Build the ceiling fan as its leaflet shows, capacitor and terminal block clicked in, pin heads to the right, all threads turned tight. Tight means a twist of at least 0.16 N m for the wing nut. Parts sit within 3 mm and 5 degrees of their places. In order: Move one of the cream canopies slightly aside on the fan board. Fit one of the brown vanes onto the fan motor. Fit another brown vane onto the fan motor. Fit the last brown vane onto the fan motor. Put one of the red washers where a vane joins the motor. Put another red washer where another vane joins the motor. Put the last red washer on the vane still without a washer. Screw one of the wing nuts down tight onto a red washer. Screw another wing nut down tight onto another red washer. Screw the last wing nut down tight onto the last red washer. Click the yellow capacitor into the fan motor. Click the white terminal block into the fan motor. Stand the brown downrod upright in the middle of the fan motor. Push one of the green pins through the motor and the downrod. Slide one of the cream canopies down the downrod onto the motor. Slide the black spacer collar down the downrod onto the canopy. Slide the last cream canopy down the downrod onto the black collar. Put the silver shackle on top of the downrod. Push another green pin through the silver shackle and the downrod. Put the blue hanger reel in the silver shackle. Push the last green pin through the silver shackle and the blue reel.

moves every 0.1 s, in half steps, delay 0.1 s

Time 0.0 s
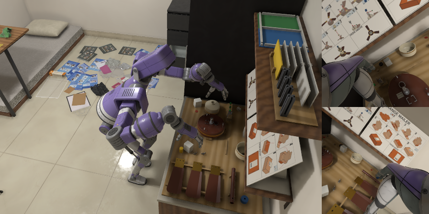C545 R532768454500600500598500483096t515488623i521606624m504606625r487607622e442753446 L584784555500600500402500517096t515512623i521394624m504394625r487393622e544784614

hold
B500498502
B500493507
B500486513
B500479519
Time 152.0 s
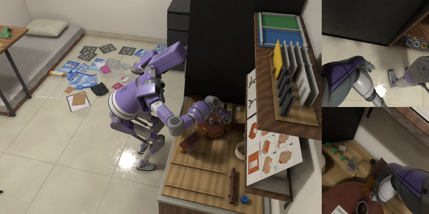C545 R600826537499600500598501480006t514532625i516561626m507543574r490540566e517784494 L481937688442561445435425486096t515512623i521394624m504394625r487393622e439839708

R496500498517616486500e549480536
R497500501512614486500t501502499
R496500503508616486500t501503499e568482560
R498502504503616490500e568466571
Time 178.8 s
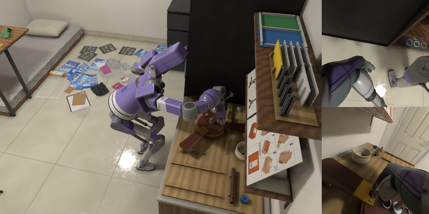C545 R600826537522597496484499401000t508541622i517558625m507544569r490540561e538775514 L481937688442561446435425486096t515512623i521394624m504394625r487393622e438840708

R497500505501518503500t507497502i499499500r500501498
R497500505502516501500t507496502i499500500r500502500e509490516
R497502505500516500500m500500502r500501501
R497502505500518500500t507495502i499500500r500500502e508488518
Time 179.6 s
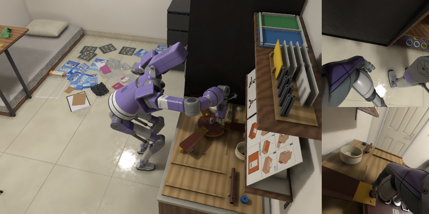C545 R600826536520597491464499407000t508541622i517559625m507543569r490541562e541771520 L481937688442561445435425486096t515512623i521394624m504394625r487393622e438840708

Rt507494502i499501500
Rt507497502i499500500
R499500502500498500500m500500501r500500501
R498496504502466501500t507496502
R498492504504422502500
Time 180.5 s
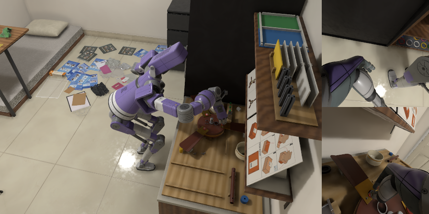C545 R599824537518598507533500405001t515536624i516560625m507544571r490541564e529772505 L481937688442561445435425486096t515512623i521394624m504394625r487393622e438840708

R504488500486394513500t500498500
R503496499484396512500m500500502
R501500503481394510500
R501502503478394506500m500500501e469510481
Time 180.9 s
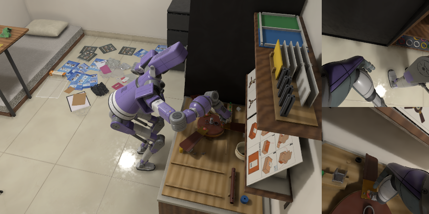C545 R600822537502600505590500456004t515533624i516561625m506544573r490540566e519779496 L481937688442561445435425486096t515512623i521394624m504394625r487393622e438840708

R501502503478392499500
R498500504480394496500
R496500503483394493500
R496502500486398492500
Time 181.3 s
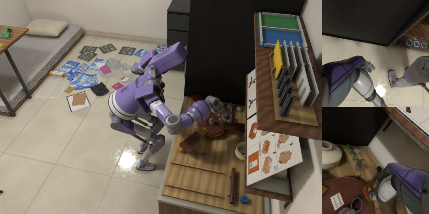C545 R599822538504599489594500533005t515533624i516561625m506544574r490540566e514781492 L481937688442561445435425486096t515512623i521394624m504394625r487393622e438840708

R496500498491400491500
R496500498495402493500
R497502496497402494500
R500502496499398497500
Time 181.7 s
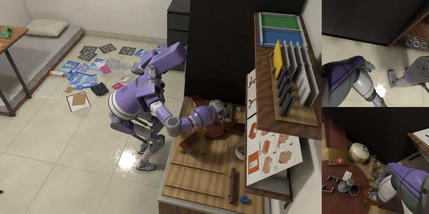C545 R599822538518598490547500588005t515533624i516561625m506544574r490540566e514785492 L481937688442561446435425486096t515512623i521394624m504394625r487393622e438840708

R501508498500416500500
R500524500500458500500
R498528499
hold
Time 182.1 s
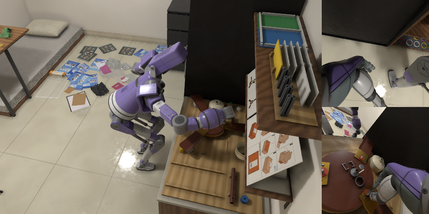C545 R599824537522598502493499600005t515533624i516561625m506544574r490540566e524787498 L481937688442561445435425486096t515512623i521394624m504394625r487393622e438840708

R499504502499500502500
hold
Rt503501500
R500502500500514500500
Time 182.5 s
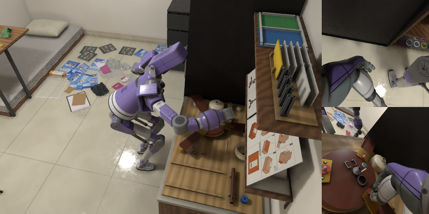C545 R599826537521598502493500600006t513531624i516561625m506544574r490540566e524788498 L481937688442561445435425486096t515512623i521394624m504394625r487393622e438840708

R502502501499540497500
R499502502499556497500t503502500e458494473
R499500502500558500500
R501500503502554501500t505503500i499499500
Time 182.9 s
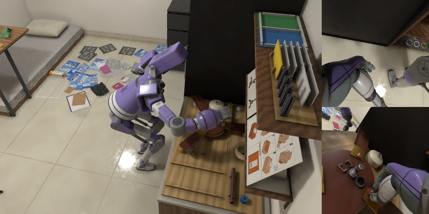C545 R599826537522597496516500599007t512531624i516562625m506544574r490540566e519787494 L481937688442561445435425486096t515512623i521394624m504394625r487393622e438840708

R502500501502552501500t509504500
R503500499502552501500
R503500499501552503500t512506499
R503500499503544504500t514506499i498499500
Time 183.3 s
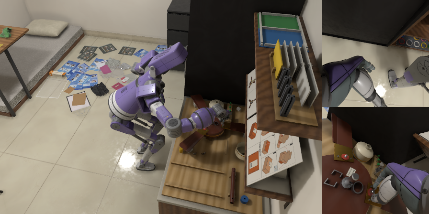C545 R599826538518598489552500585008t508530625i516562626m506544574r490540566e514787492 L481937688442561445435425486096t515512623i521394624m504394625r487393622e438840709

R500500500500500500500t515507499
Rt516507499
Rt515508498
Rt515508498
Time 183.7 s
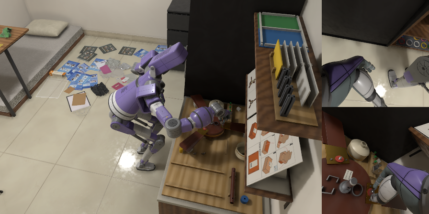C545 R599826538516598488559500581008t511530625i516562626m506544574r490540566e513787491 L481937688442561446435425486096t515512623i521394624m504394625r487393622e438840709

Rt516508498i498498499
Rt517509498
R500500500502516501500
R500500500500500500500t518510497
Rt519510497i499498499
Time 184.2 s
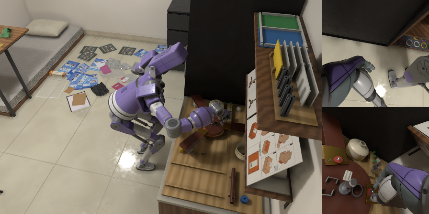C545 R599826538515598488562500578008t512530625i515562626m506544574r490540566e513787491 L481937688442561445435425486096t515512623i521394624m504394625r487393622e438840709

Rt518510497i499497499
Rt517510497
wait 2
R498498504500492500500t517511496
R497498501501480498500i499496499
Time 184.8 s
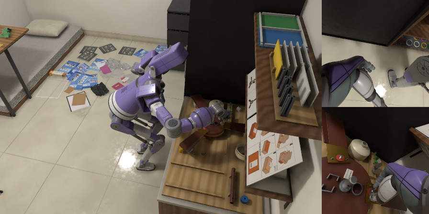C545 R600826537516598488558500581007t514531625i515562625m506544575r490540566e514787492 L481937688442561446435425486096t515512623i521394624m504394625r487393622e438840709

R497498501501464498500t517512496
R495498502499450497500
R495494502498438499500
R495490502500432500500t512510496e538496523
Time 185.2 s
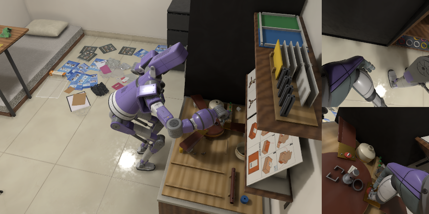C545 R600826537520598492535500594005t519533624i515562625m506544575r490540566e516788493 L481937688442561446435425486096t515512623i521394624m504394625r487393622e438840709

R494482503502434501500t509509497i499497500
R495474504501444503500t506509497
R498478504499460502500i499501500
R502486501499472502500t494499501i500502500
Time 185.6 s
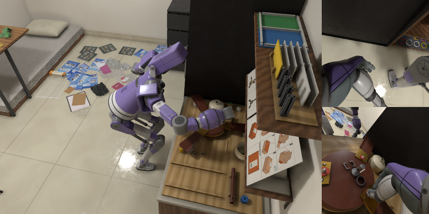C545 R599823537521598503490500599000t528539622i516559625m506544574r490540566e525787498 L481937688442561446435425486096t515512623i521394624m504394625r487393622e438840708

R501492498t488493503
R500496500t488491502i500502500
R500500500500498500500t492494501
R500500500
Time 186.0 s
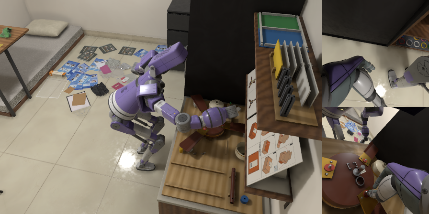C545 R599821537520598505477500597002t518536624i516560625m506544574r490540566e528786501 L481937688442561445435425486096t515512623i521394624m504394625r487393622e438840708

R500500500
hold
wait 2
R499500497
hold
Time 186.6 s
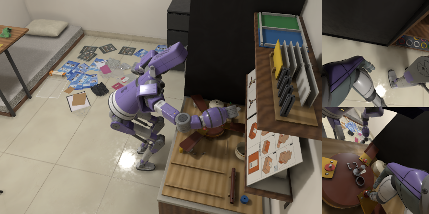C545 R599821537520598505476500597005t515533624i516561625m506544574r490540566e529787502 L481937688442561445435425486096t515512623i521394624m504394625r487393622e438840708

hold
hold
R500496500 L500496500
R500482500e505514503 L502484501e501484507
R499464502e510518510 L503470499e501468510
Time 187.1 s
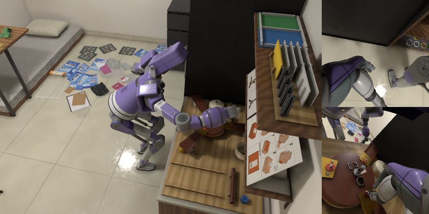C545 R599821537520598505476500597005t515533624i516561625m506544574r490540566e529786501 L481937688442561445435425486096t515512623i521394624m504394625r487393622e438839709

R500454500e512512516 L503456499e499456511
R500450500498500499500e515502519 L502452501e497454510
R500458500e511494517 L502458501e498458508
R500464500e508488515 L500464500e500462504
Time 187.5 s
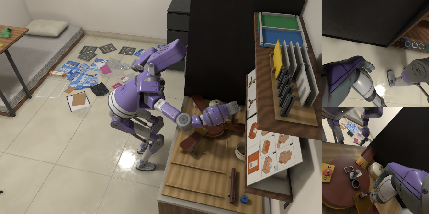C545 R599811537520598505476500597005t515533624i516561625m506544574r490540566e531789505 L482928688442561446435425486096t515512623i521394624m504394625r487393622e438831711

R500464500e508484518 L498462499e500460504
R502462501e511484522 L497460501e499458506
R502466501e511488522 L497464501e500460504
R502482501e509496521 L498478499e504472502
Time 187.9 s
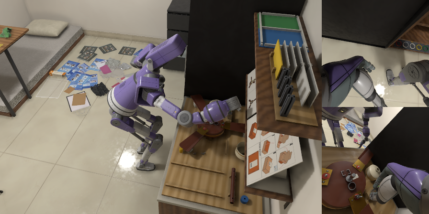C545 R599803537520598505477500597005t515533624i516561625m506544574r490540566e533785509 L482920688442561446435425486096t515512623i521394624m504394625r487393622e438823712

R500496500502500501500e506506515 L498492499e504486500
R500502500
hold
L500500500
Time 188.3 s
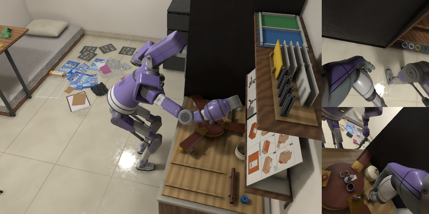C545 R599801537520598506477499597005t515533624i516561625m506544574r490540566e534786512 L481917688442560445435425486096t515512623i521394624m504394625r487393622e439819712

hold
R493494492497500501500t500497500i499504500
R483484477496500503500e486486483
R467470460495500502500t500497500e473470465
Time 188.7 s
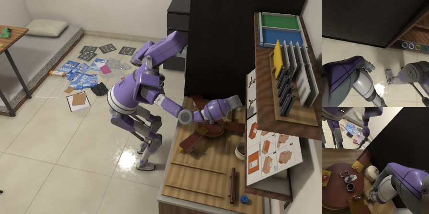C545 R598801537520598505477500597006t515532624i516561625m506544575r490540566e534785511 L481917688442561445435425486096t515512623i521394624m504394625r487393622e439819712

R454460443492498502500e461454454
R443460428491498504500e452450451
R438472416490498506500e450456454
R444490419492498507500e447464460
